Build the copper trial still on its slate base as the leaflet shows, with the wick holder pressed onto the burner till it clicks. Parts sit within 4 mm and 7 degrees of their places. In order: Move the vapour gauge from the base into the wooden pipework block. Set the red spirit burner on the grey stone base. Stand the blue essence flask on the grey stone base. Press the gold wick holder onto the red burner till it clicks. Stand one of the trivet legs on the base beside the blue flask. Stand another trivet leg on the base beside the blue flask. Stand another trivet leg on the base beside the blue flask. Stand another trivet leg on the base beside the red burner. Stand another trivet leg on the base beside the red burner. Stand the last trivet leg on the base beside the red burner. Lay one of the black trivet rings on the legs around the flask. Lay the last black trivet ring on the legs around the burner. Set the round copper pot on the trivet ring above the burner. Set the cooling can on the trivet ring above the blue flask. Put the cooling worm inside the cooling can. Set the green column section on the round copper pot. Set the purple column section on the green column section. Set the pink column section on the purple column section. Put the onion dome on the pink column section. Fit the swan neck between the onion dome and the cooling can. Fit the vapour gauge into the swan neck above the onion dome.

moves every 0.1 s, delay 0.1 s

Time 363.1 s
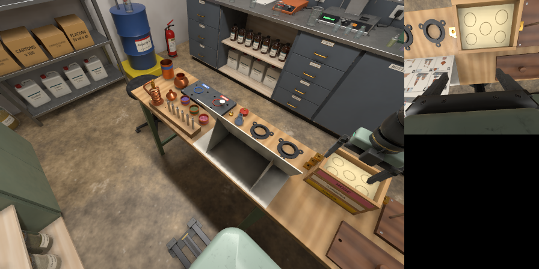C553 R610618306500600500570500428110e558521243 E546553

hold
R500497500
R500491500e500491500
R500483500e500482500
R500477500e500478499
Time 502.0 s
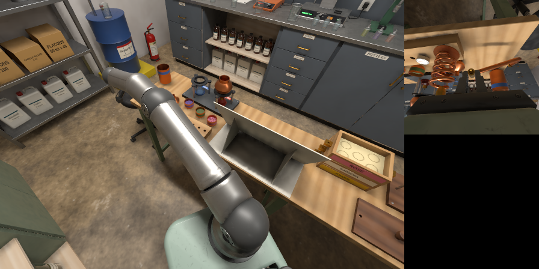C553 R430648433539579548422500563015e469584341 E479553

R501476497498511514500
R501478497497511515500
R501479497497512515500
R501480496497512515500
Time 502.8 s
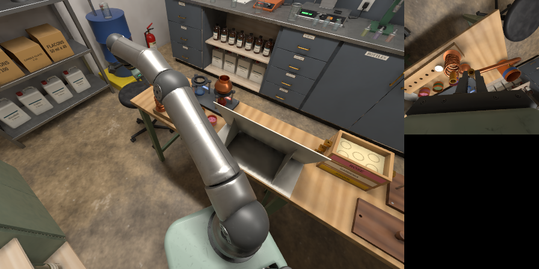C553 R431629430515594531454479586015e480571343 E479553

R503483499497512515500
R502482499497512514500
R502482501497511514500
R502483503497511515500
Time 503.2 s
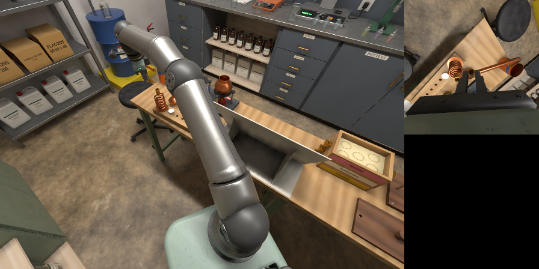C553 R431621429498597525475475594015e489565344 E479553

R501483504498512515500
R501482506498512514500
R500484508497511514500
R500485512497512515500
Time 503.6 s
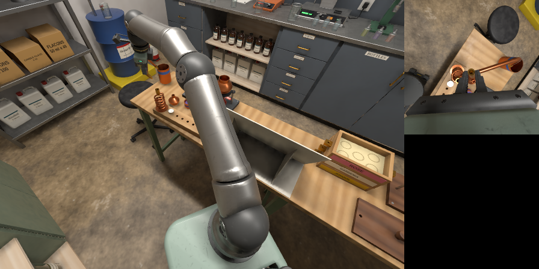C553 R432614431481595523498476597015e496561344 E479553

R499486514498512515500
R497488515498511515500
R496490518497512515500
R495492520497512514500
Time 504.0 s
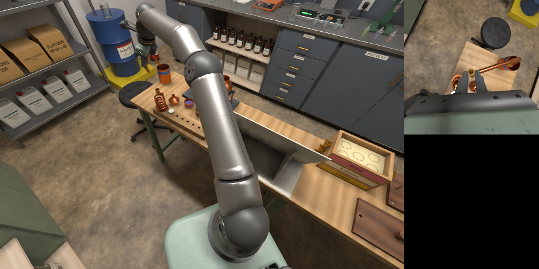C553 R431607437462589524523484596015e501564347 E479553

R495493520498511514500
R494494521498511515500
R493495523498512515500
R491498525498512514500
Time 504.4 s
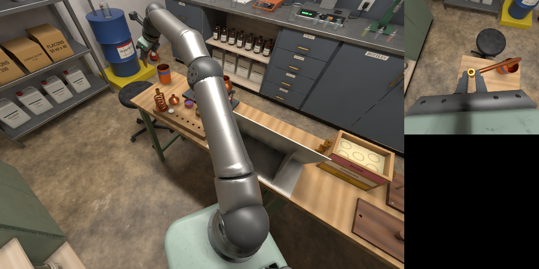C553 R429604445449582527539494592015e502569350 E479553

R491500525498511513500
R493504521498509511500
R495506514499506508500
R498503507500503504500
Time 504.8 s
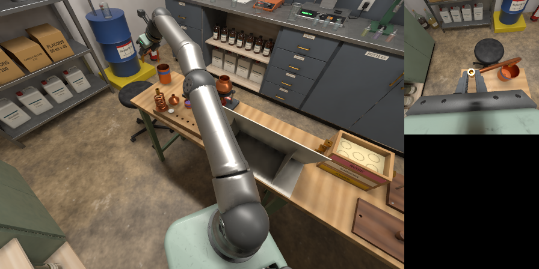C553 R426605455439572533554507584015e497581354 E479553

hold
hold
R500499500
hold
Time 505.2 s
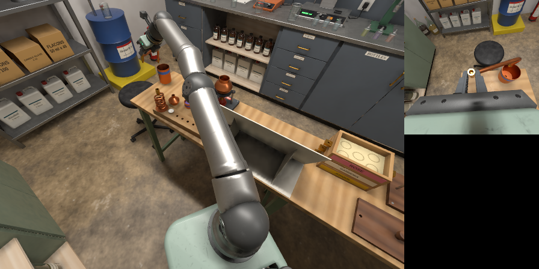C553 R425606457437570535556509582015e497583355 E479553

hold
R508504497498500500500
R515509494496499500500
R515515495497499500500
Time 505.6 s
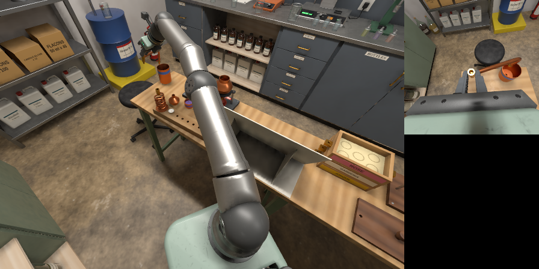C553 R428607456437571533556511582015e499581355 E479553

R507523497
R502529499499500500500
R501531500
R499529500
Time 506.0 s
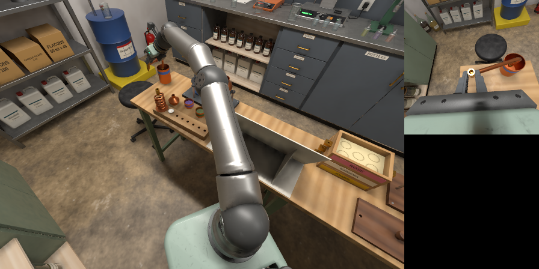C553 R430618455437571530555514582015e507577356 E479553

R500524500
R500519500
R500515499
R500511497
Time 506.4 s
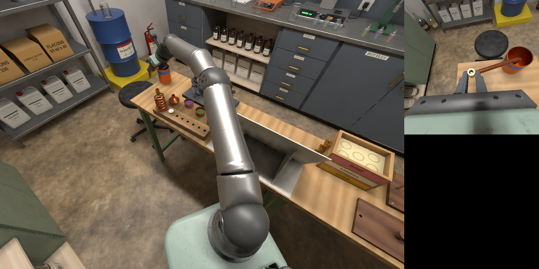C553 R430628455437571530555514582015e509580357 E479553

R500509495
R500504492
R500500489
R499499484
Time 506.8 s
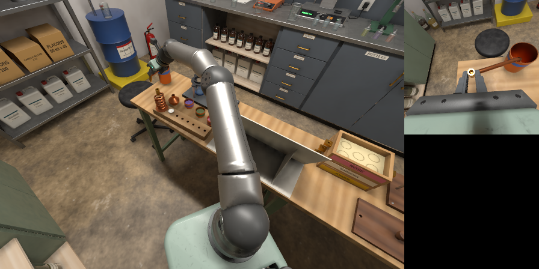C553 R430631452437571531555513582015e511578357 E479553

R499500480
R499500478
R499499478
R499499477e511484493
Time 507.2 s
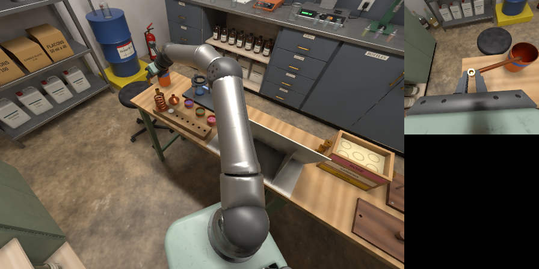C553 R430631444437571531555513582015e516569353 E479553

R499500477
R499500478
R499499478
R499499478
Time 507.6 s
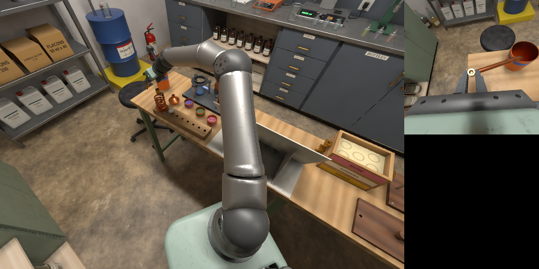C553 R429631434437571531555513582015e520562350 E479553

R499500478
R499500479
R499499481
R499500489
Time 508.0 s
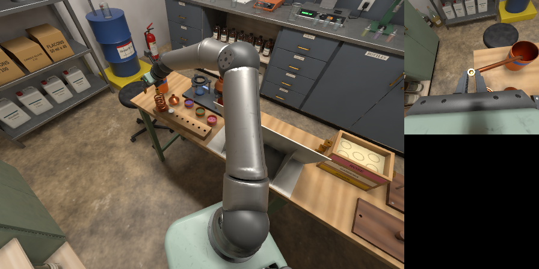C553 R429631425437571531555513582015e522556345 E479553

R500500497
hold
hold
R501494504
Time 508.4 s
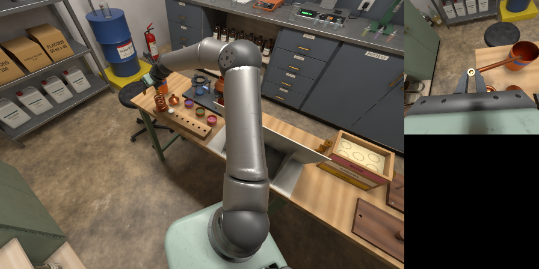C553 R428631423437571530555513582015e522554344 E479553

R502487508
R501477506
R500468503
R500461501
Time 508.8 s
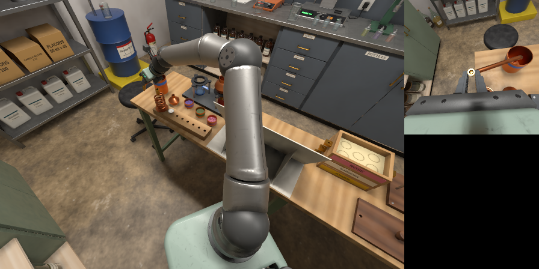C553 R429624425437572530555514582015e522553343 E479553

R500459501501499499500
R499461500501499498500
R498467498501497497500
R494478494502494493500
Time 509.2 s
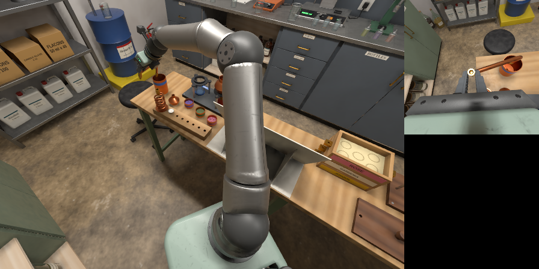C553 R429607425438573530554512583015e520548339 E479553

R489490490503491489500
R485496488504489487500
R487498489504488486500
R488501491503488486500
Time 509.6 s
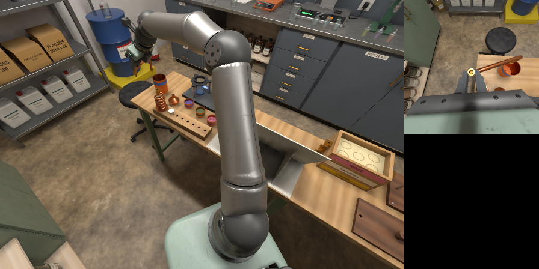C553 R424603421447581525543500590015e513547337 E479553

R488504494503488486500
R491509498504488487500
R495511502504488487500
R499513505504488486500
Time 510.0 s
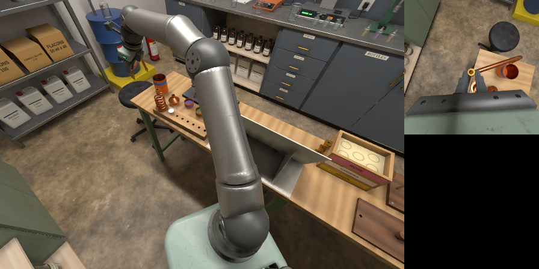C553 R420605419461590520524489596015e503551338 E479553

R502513507504489486500
R504512507504489487500
R505512507504488486500
R505512507504488486500
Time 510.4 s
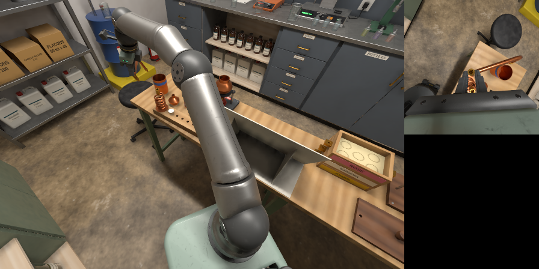C553 R421611422478595520503481598015e494559341 E479553

R505512507504489486500
R506511507504489487500
R505511507503488486500
R505511507503488486500
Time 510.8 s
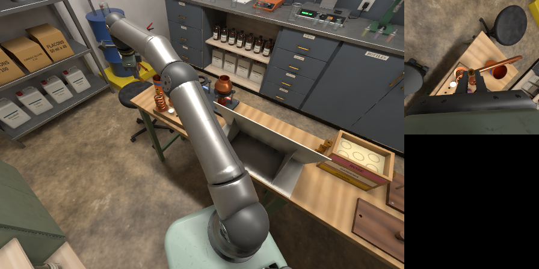C553 R423616425494597522481477596015e485567343 E479553

R505512507504489486500
R506511506504489487500
R505512506504488487500
R505512507504488486500
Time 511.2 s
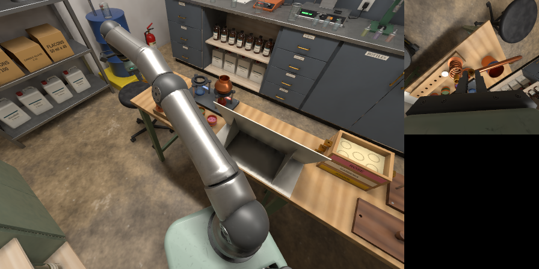C553 R426622428511596527460479589015e478575343 E479553

R504512506504489486500
R504513506504488486500
R505513505504488486500
R505514505504489487500
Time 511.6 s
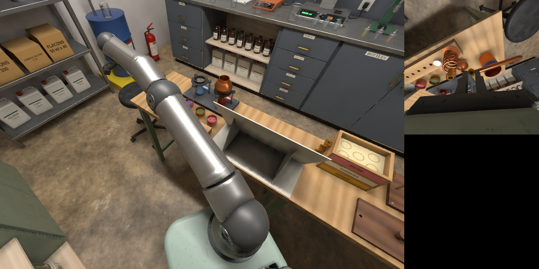C553 R428627430525590535440486579015e473579342 E479553

R503514505503489487500
R503515505503488486500
R502517504504488487500
R502517503504491489500
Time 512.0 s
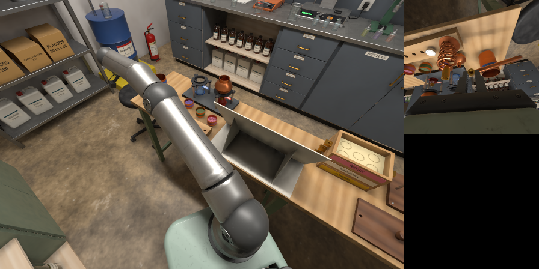C553 R430634433536582545425497567015e471581341 E479553

R501517502503493492500
R500521501501496496500
R501522500
R500524500
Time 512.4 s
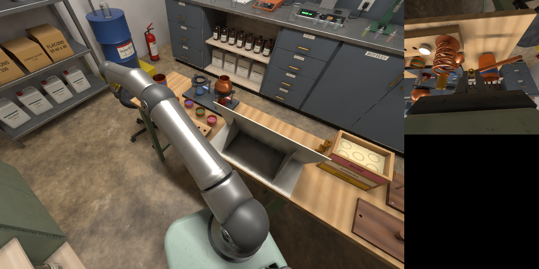C553 R430643433540577550420503560015e469582340 E479553

R500524500
R499523500
R499523500
R500523500
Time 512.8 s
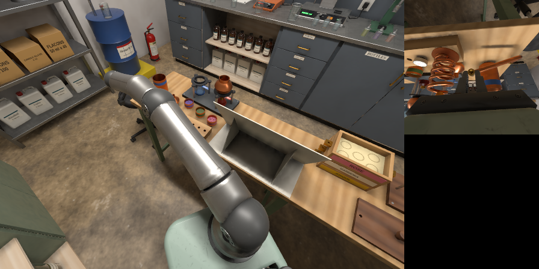C553 R430654433540577550420503560015e468586341 E479553

R501524500
R501525499
R500524499e499516505
R500522499
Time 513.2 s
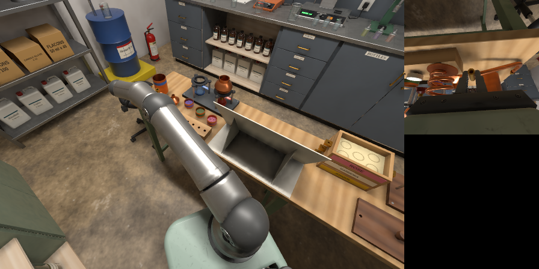C553 R430664433539576551420502559016e467590342 E479553

R501520500
R501512500
R500505500
hold
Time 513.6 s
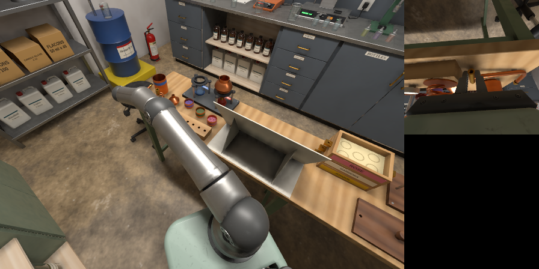C553 R430671433540577551420502560016e467595343 E479553

hold
hold
R500502500
R500504500
R500505500
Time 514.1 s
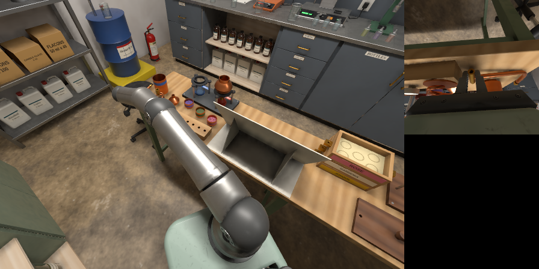C553 R430672433540577551420502560016e467596343 E479553

R500504500
hold
hold
hold
R500501500499500500510
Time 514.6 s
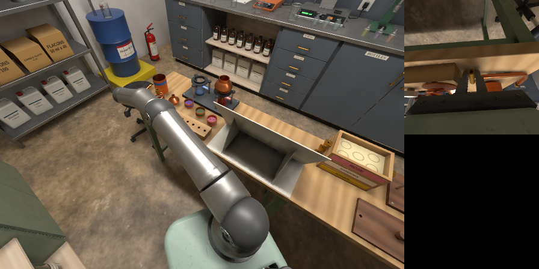C553 R430673433540577551420502560016e467597343 E479553

R500500500499500499504
hold
R500500499500500500500
hold
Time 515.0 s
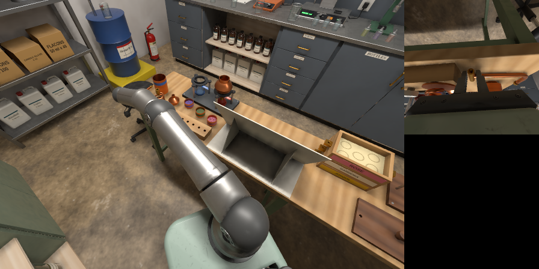C553 R430673433540577550420503560020e466598343 E479553

hold
hold
R499488501500499500500
R497477504501498500500
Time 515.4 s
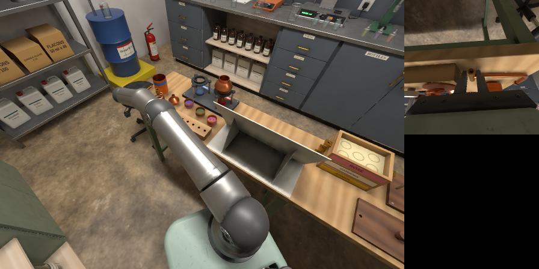C553 R430673433540577550420503560020e467597343 E479553

R490471513503493499500
R483471523505488498500
R482471528506485498500
R484473528507484499540
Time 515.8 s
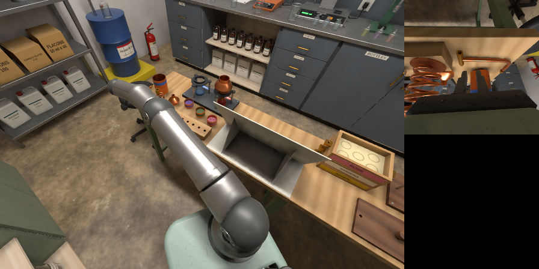C553 R425660440534573559413501549020e466595342 E479553

R491484518505489499540
R497495506502496500540
R499500501500500500535
R500499500500500500500
